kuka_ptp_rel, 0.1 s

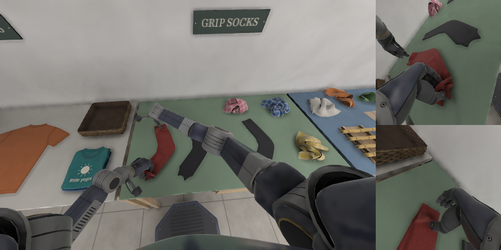R joints -19 60 -56 32 21 -52 45, 635 118 857, 0 0 -100, 98 19 0, 52, tips 15 13 124, 21 81 126, 4 80 125, -13 81 122, -28 83 109. L joints -70 -43 47 113 40 -45 -16, 339 175 817, 1 -1 -100, -78 63 -2, 21, tips 15 -28 124, 21 -64 125, 4 -63 125, -12 -61 121, -28 -62 109. Torso joints 638. Base. Camera 108 -8 1492, 61 -7 -79, -12 -99 0

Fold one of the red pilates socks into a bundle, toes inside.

L: PTP_REL {A1 -0.18, A2 0.25, A3 0.17, A4 -0.08, A5 -0.13, A6 -0.18, A7 0.08}
L: GRIP(12.1)
L: SET_thumb({thumb_x 0.0, thumb_y -1.2, thumb_z 0.0})
L: SET_index({index_x 0.0, index_y 1.3, index_z 0.0})
L: SET_middle({middle_x 0.0, middle_y 1.3, middle_z 0.5})
L: SET_ring({ring_x 0.0, ring_y 1.6, ring_z 0.0})
L: SET_little({little_x 0.0, little_y 1.6, little_z 0.0})
